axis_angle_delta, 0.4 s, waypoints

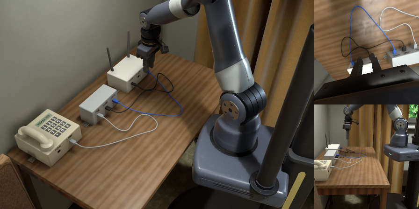R 450 -224 947, 5 -1 -100, 24 97 0, 26. Camera 64 867 1842, 22 -69 -69, -95 -32 2

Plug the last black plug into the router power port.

done
